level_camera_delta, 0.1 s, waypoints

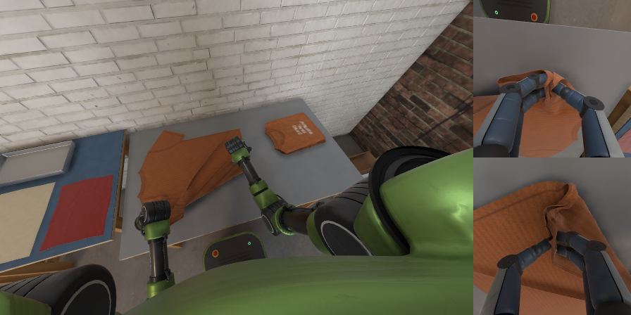R -4 805 487, 0 100 -3, -4 -3 -100, 1, tips 0 -8 142, 12 10 145, -12 9 144. L -344 770 122, -2 100 7, -96 0 -27, 0, tips 0 6 142, 12 -8 145, -12 -7 145. Base. Head -15 58. Camera 855, 0 85 53, 100 0 0

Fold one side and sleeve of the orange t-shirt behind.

R526477487504504501499t500507497i500495498m500495498 L503503501500500500500t500491496i500509496m500509497 B500499500 E503500
